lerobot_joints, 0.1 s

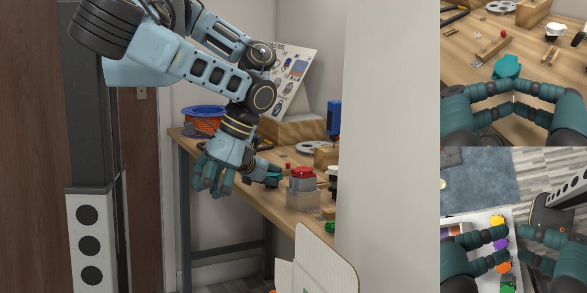R joints 40 97 -70 134 -95 89 116, 202 -375 195, -43 -10 -90, -23 97 0, 9, tips 19 -13 109, 19 12 109, -19 13 109, -19 -13 109. L joints 64 -1 -136 88 -131 107 84, 342 161 51, 45 73 -51, 85 -52 0, 0, tips 19 6 109, 19 -7 108, -19 -6 109, -19 7 109. Torso joints 828. Base. Camera 293 -1351 575, -6 96 -28, 100 6 -1
{"right_j1.pos": 40.1, "right_j2.pos": 97.3, "right_j3.pos": -69.5, "right_j4.pos": 134.0, "right_j5.pos": -95.3, "right_j6.pos": 88.6, "right_j7.pos": 115.6, "right_grip.pos": 8, "right_thumb_x.pos": 18.6, "right_thumb_y.pos": -12.7, "right_thumb_z.pos": 108.6, "right_index_x.pos": 18.6, "right_index_y.pos": 12.1, "right_index_z.pos": 109.2, "right_middle_x.pos": -18.6, "right_middle_y.pos": 12.5, "right_middle_z.pos": 108.8, "right_ring_x.pos": -18.6, "right_ring_y.pos": -12.7, "right_ring_z.pos": 109.0, "left_j1.pos": 63.8, "left_j2.pos": -1.3, "left_j3.pos": -136.5, "left_j4.pos": 87.6, "left_j5.pos": -130.9, "left_j6.pos": 107.2, "left_j7.pos": 84.0, "left_grip.pos": 0, "left_thumb_x.pos": 18.6, "left_thumb_y.pos": 5.8, "left_thumb_z.pos": 108.7, "left_index_x.pos": 18.6, "left_index_y.pos": -7.5, "left_index_z.pos": 108.3, "left_middle_x.pos": -18.6, "left_middle_y.pos": -6.5, "left_middle_z.pos": 109.5, "left_ring_x.pos": -18.6, "left_ring_y.pos": 6.6, "left_ring_z.pos": 109.3, "t1.pos": 828.1, "forward.pos": 0.0, "left.pos": 0.0, "turn_left.pos": 0.0}

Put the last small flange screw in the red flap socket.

{"right_j1.pos": 40.1, "right_j2.pos": 97.3, "right_j3.pos": -69.5, "right_j4.pos": 134.0, "right_j5.pos": -95.3, "right_j6.pos": 88.6, "right_j7.pos": 115.7, "right_grip.pos": 8, "right_thumb_x.pos": 18.6, "right_thumb_y.pos": -12.7, "right_thumb_z.pos": 108.5, "right_index_x.pos": 18.6, "right_index_y.pos": 12.6, "right_index_z.pos": 108.9, "right_middle_x.pos": -18.6, "right_middle_y.pos": 12.6, "right_middle_z.pos": 108.7, "right_ring_x.pos": -18.6, "right_ring_y.pos": -12.7, "right_ring_z.pos": 108.9, "left_j1.pos": 71.1, "left_j2.pos": 8.2, "left_j3.pos": -124.5, "left_j4.pos": 97.1, "left_j5.pos": -122.0, "left_j6.pos": 105.3, "left_j7.pos": 84.8, "left_grip.pos": 0, "left_thumb_x.pos": 18.6, "left_thumb_y.pos": 4.6, "left_thumb_z.pos": 108.8, "left_index_x.pos": 18.6, "left_index_y.pos": -6.0, "left_index_z.pos": 107.1, "left_middle_x.pos": -18.6, "left_middle_y.pos": -3.9, "left_middle_z.pos": 107.4, "left_ring_x.pos": -18.6, "left_ring_y.pos": 4.2, "left_ring_z.pos": 107.2, "t1.pos": 828.1, "forward.pos": 0.0, "left.pos": 0.1, "turn_left.pos": 0.0}
